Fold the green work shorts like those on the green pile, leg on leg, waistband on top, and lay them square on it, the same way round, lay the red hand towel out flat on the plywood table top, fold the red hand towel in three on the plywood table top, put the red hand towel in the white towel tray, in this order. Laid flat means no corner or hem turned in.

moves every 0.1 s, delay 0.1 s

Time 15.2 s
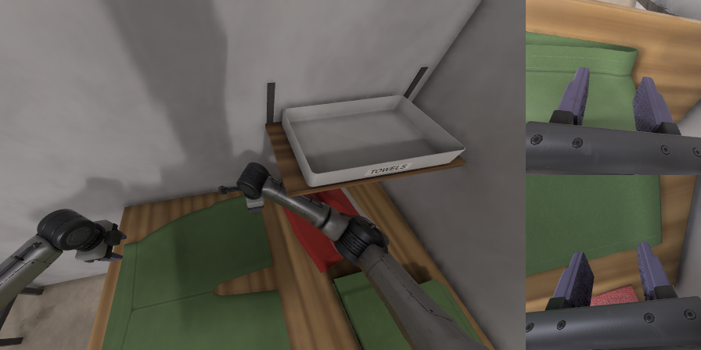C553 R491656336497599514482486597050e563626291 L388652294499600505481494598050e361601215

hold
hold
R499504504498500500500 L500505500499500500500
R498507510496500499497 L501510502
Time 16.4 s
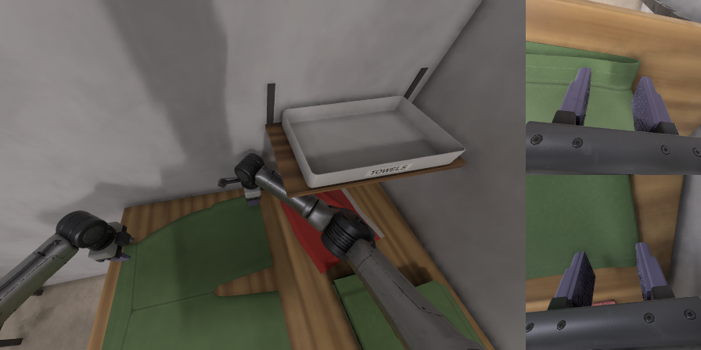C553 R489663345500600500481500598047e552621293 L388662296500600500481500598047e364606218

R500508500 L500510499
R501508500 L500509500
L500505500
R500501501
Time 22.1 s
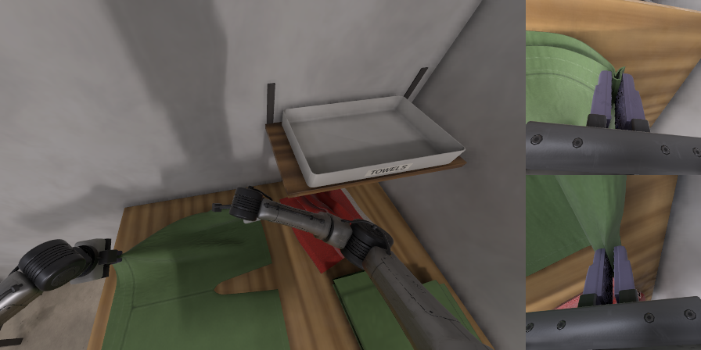C553 R491651328504591542477460589007e566627290 L391649287494595530482469593009e357595201

hold
L500500500
hold
hold
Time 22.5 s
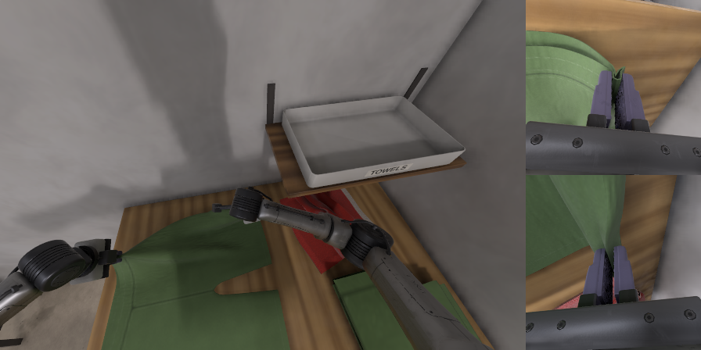C553 R491651328504590542477460589007e566627290 L391649287494595530482469593009e357595201

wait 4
B498500500
B490500500
B477500500
B463499500
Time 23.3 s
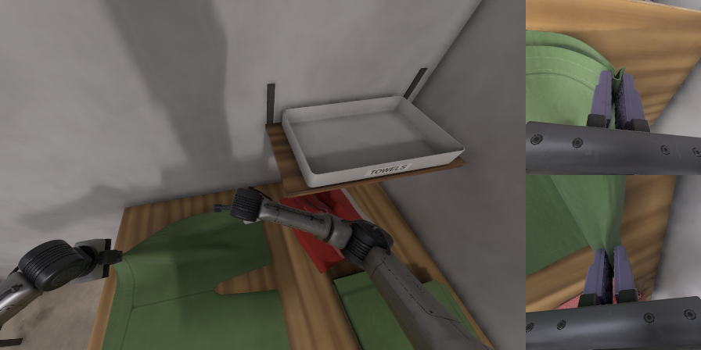C553 R491651329504590543477459588007e567627288 L391649287494595530482469593009e357595198

B451499500
B444500500
B443499499
B447499499
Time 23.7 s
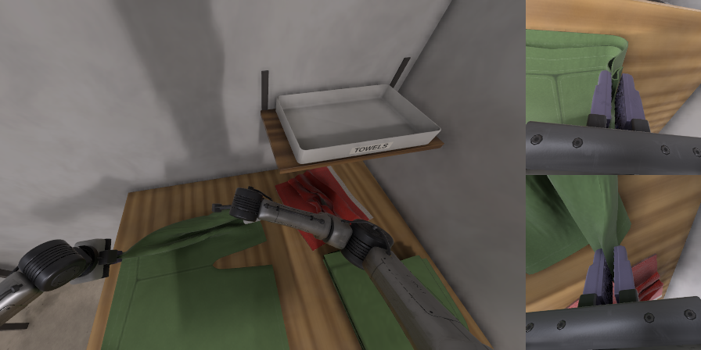C553 R491651328504591542477460589007e567627287 L391649287494595530482469593009e357595198

B456500500
B468499500
B483499500
hold
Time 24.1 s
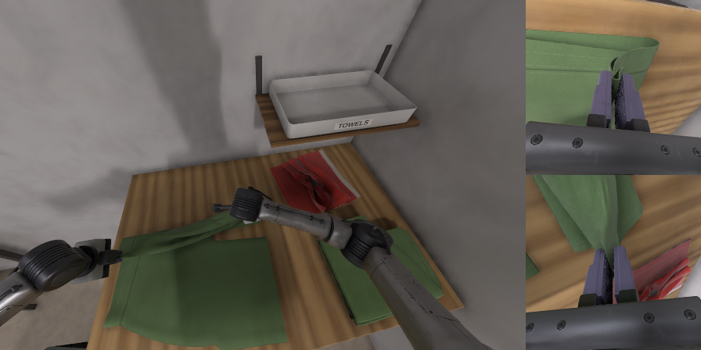C553 R491651328504591542477460589007e566627290 L391649286494595530482469593009e357595201

hold
hold
hold
hold
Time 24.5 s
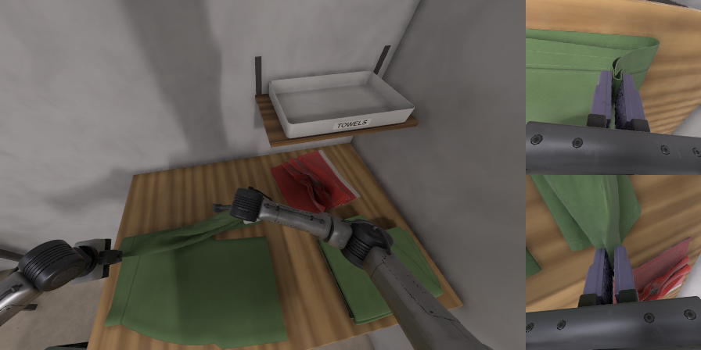C553 R491651329504590543477459588007e566627290 L391649287494595530482469593009e357595200

hold
hold
hold
hold
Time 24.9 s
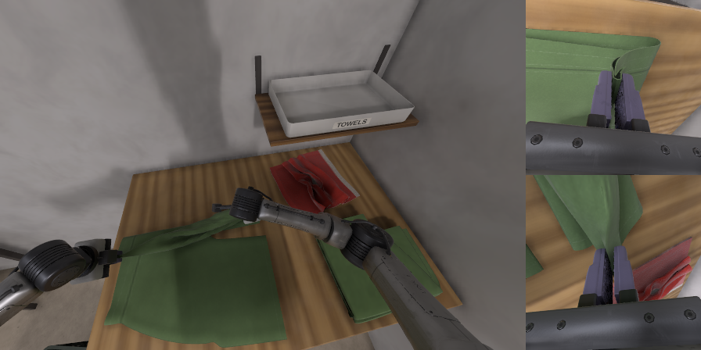C553 R491651329504590542477460589007e566627290 L391649287494595530482469593009e357595200

hold
hold
hold
R500493498501500501500 L500498501
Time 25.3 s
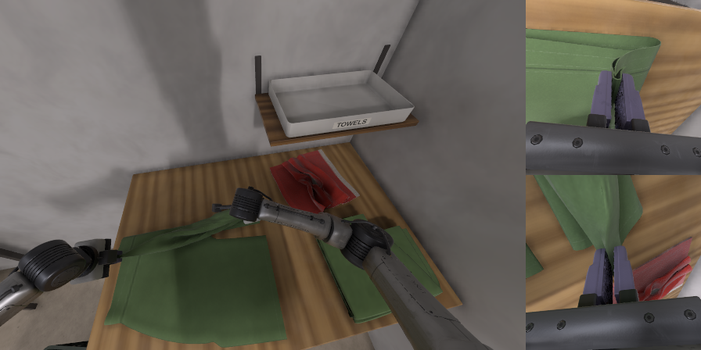C553 R491651328504590542477460589007e566627290 L391649287494595530482469593009e357595201

R501485496502500502500 L500496501501500500500
R502480495503500502500 L499494502502500500500
R501477494503500502500 L499493502502500501500
R501474494504500503500 L499492502502500501500
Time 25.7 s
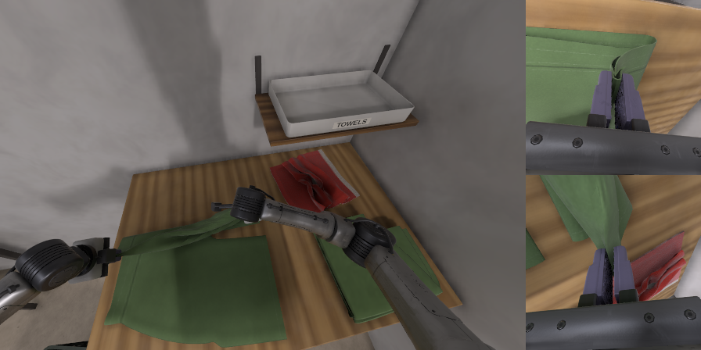C553 R491643326502589546478455587007e567626291 L391647287494594532482467593009e356595200

R501472493504499503500 L499492502502500500500
R502471492504499503500 L499492502502500500500
R502470492504500504500e504485509 L498492503503500501500
R501470493504500504500e508476514 L498491503
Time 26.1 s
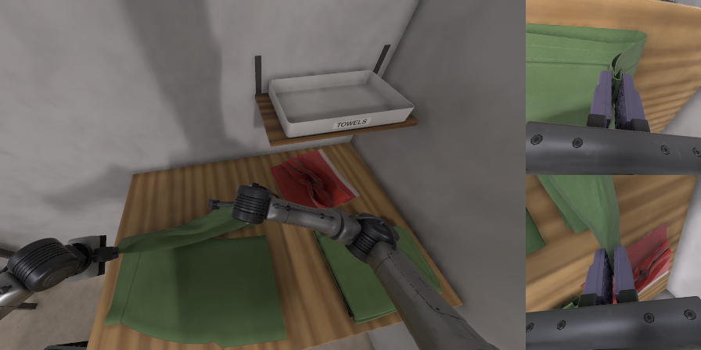C553 R492630323496586551480449584007e569621294 L390644289493593536482464591009e356593200

R502469493504500503500e509469516 L499491503502500500500
R502470493504500503500e509466516 L500492503503500500500
R501471493504500504500e509465515 L499492502
R501474493503499503500e507468512 L499493501502500501500
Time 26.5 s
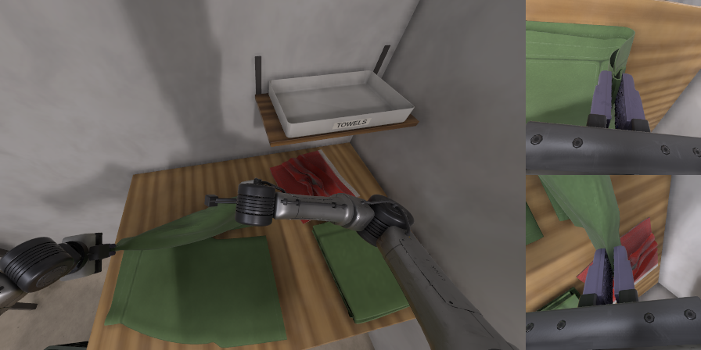C553 R492617320492582557483443580007e573607300 L390640290493592539482461590009e356592199

R502476494503499503500e506471509 L499493502502500501500
R501479495503500503500e506472508 L499494502
R501483496502500502500e504476506 L499495502501500500500
R501490498e501486503 L499497501
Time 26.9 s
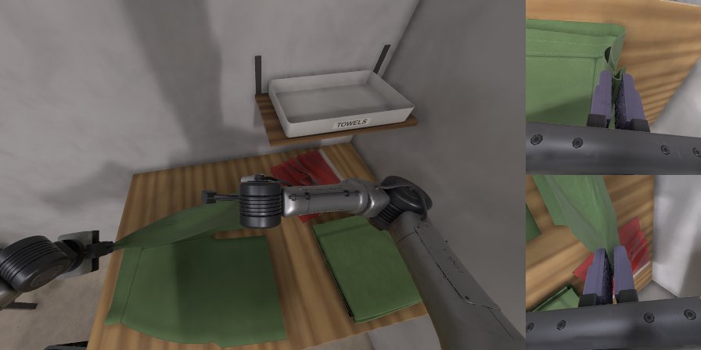C553 R493608317488579560485439577007e575595304 L389637290492591541483458589009e356591199

R500497499e500496501
Re499500500
hold
hold
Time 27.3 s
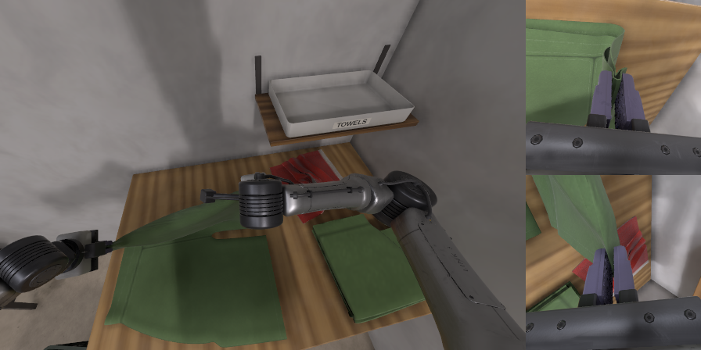C553 R493607317488579560485439578007e575594304 L389637290492591541483458589009e356591199

hold
L500500500
hold
hold
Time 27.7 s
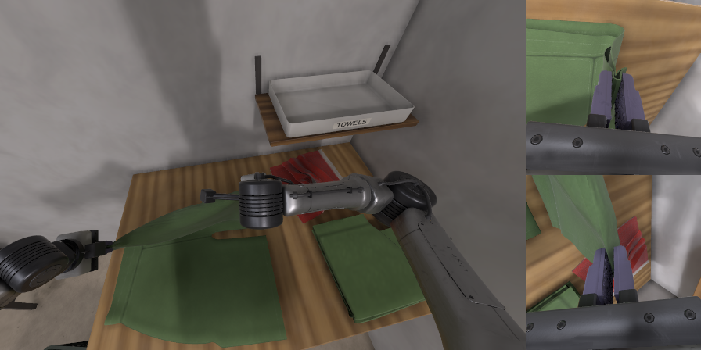C553 R493607317488579560485439578007e575594304 L389637290492591541483458589009e356591199

hold
hold
hold
R500499500
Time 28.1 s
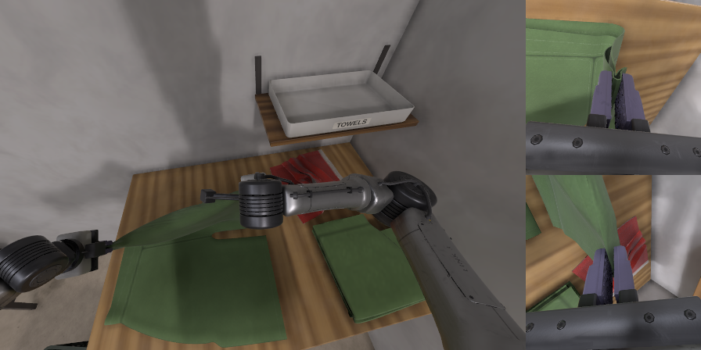C553 R493607317488579560485439578007e575594304 L389637290492591541483458589009e356591199

hold
hold
hold
hold
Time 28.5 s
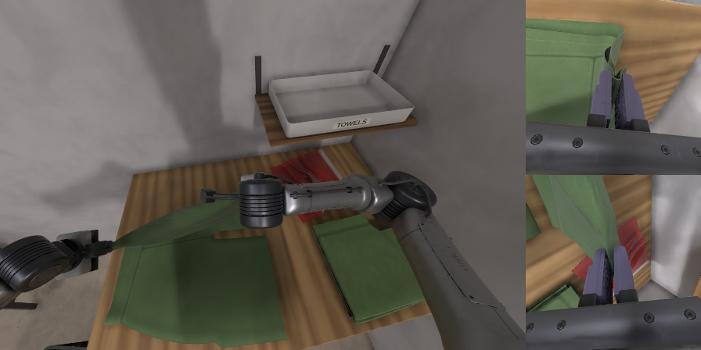C553 R493607317488579560485439578007e575594304 L389637290492591541483458589009e356591199

hold
hold
hold
R500500501 L500500501
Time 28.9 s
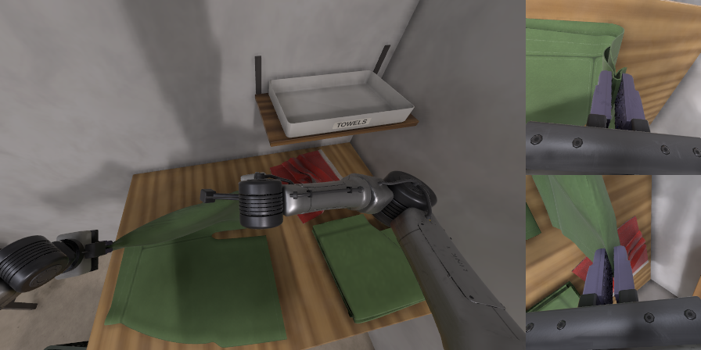C553 R493607317488579560485439578007e575594304 L389637290492591541483458589009e356591199

R500500502 L500500502 B499500500
R500500503 L499500503 B497500500
R500500504 L499500503 B496500500
R499500504 L499500504 B495500500
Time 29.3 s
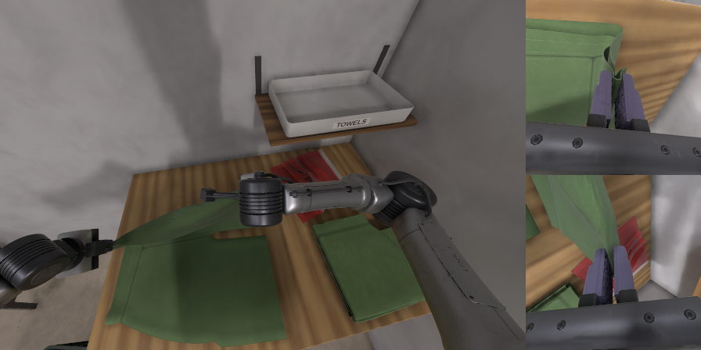C553 R493607318488579560484439578007e575594304 L389637292492591541483458589009e356592200

R499499506 L499500506 B494500500
R498499508 L499500508 B492500500
R498500509 L498500509 B491500500
R498500509 L498500509 B490500500
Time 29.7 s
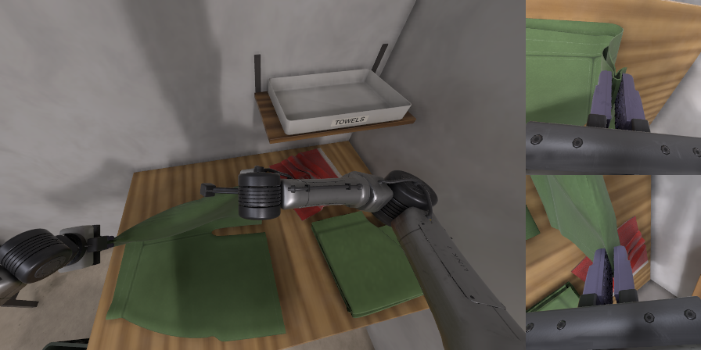C553 R492607322488579560485439578007e575594304 L388637295492591541482458589009e356594202

R498500510 L498500510 B490500500
R498499512 L498500512 B489500500
R498499512 L497499513 B488500500
R498500513 L497500513 B486500499
